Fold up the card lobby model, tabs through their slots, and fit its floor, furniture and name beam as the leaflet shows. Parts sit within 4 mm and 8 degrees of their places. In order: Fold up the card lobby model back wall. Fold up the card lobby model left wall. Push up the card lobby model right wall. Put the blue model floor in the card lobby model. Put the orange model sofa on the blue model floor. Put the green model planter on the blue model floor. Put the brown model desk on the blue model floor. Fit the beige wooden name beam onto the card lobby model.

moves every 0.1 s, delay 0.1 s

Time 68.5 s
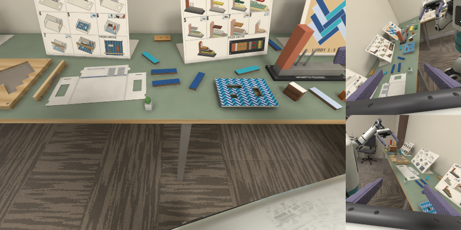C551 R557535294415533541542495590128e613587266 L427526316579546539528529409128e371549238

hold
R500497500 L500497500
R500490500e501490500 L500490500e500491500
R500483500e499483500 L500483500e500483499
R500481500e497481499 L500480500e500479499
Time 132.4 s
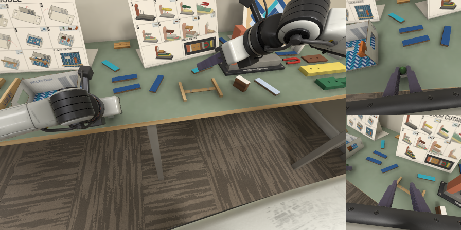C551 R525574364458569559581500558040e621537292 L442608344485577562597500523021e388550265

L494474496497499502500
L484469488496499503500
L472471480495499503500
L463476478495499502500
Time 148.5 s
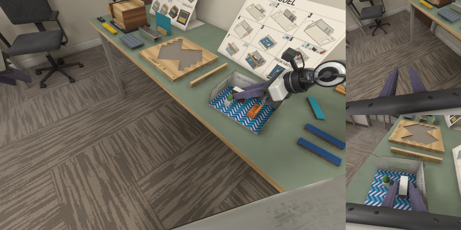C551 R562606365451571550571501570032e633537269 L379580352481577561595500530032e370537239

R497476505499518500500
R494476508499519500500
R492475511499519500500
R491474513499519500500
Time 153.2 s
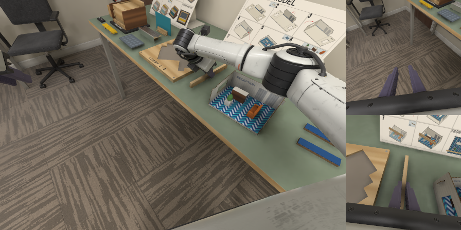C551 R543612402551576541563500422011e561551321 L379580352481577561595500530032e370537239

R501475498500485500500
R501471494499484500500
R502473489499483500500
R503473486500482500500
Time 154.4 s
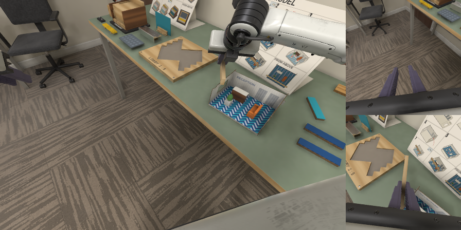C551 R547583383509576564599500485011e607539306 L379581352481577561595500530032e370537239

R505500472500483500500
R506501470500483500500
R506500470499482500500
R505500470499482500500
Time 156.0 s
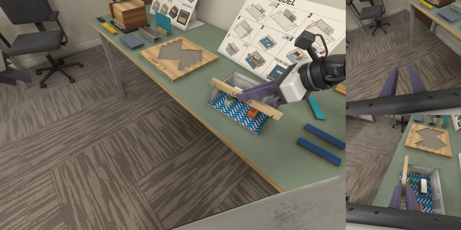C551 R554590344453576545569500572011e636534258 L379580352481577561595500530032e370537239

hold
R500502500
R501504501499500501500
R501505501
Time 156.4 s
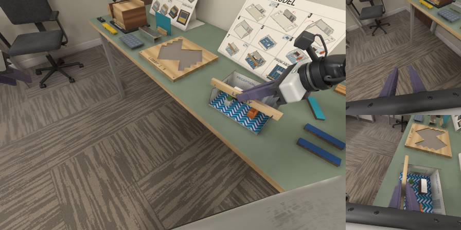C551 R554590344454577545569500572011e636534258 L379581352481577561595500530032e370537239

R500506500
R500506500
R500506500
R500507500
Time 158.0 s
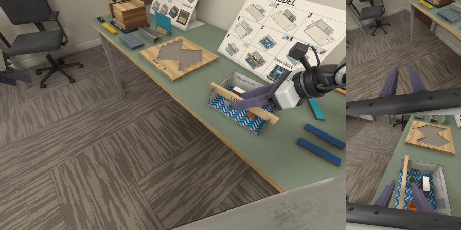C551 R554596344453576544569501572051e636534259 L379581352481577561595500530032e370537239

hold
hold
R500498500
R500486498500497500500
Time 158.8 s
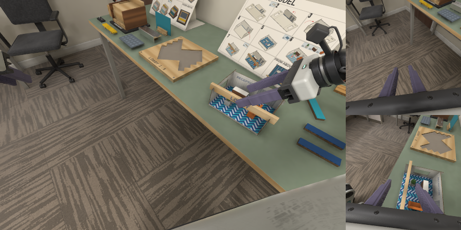C551 R554584338448576539561501580075e636533255 L379581352481577561595500530032e370537239

R500468461499489500500e502504475
R501468461499488500500e500507479
R501468461499488501500
R500469461499488501500
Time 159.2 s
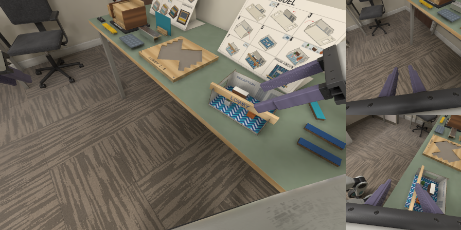C551 R555569321443577529546501589075e637534244 L379580352481577561595500530032e370537239

R500471463500489500500
R501477471500492500500
R500484480499494500500
R500492490
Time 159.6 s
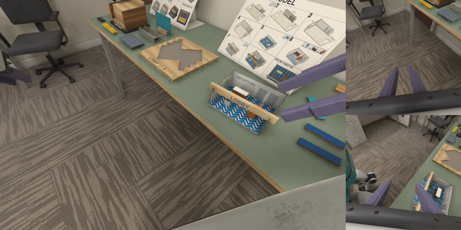C551 R555558307439576522534500594075e637536237 L379580352481577561595500530032e370537239

hold
hold
hold
hold
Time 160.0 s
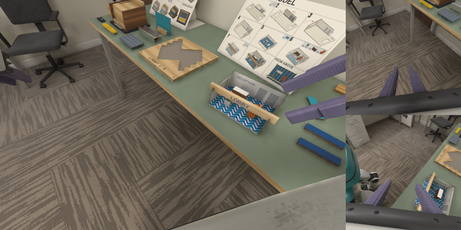C551 R555556305439576520532501595075e637537237 L379580352481577561595500530032e370537239

hold
hold
hold
hold
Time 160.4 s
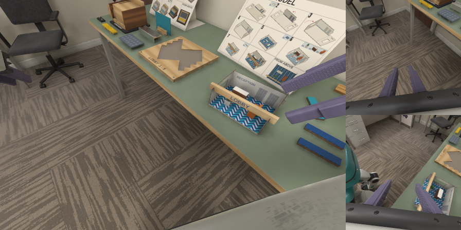C551 R555557306439576520532501595075e637537237 L379580352481577561595500530032e370537239

done
